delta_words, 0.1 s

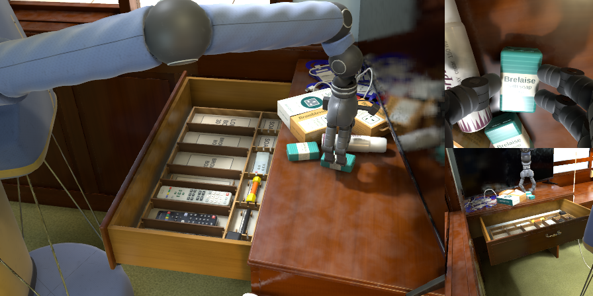R 242 929 1177, 1 100 0, -42 1 -91, 37, tips 0 -31 177, 15 29 178, -15 29 178. Base. Camera 1823, -4 61 79, 100 7 0

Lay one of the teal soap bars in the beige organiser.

R up 1 tipaway 0 close 1t500502499i500498500m500499500 B500500500
